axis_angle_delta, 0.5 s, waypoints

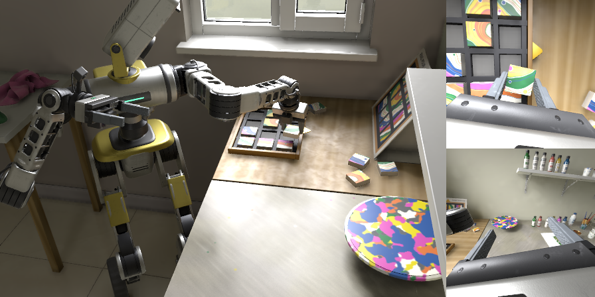R 432 -43 401, 65 76 -7, 74 -60 31, 110. L 170 526 69, -25 25 -94, 72 69 0, 53. Base. Camera 1419 -150 946, -79 26 -56, 35 94 -6

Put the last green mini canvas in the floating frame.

right position: 0.0 0.0 0.0
left position: -3.9 0.0 -1.2; rotation: 0.02 -0.01 1.00 12.2; gripper: 5.0
base: 0.0 0.0 0.0
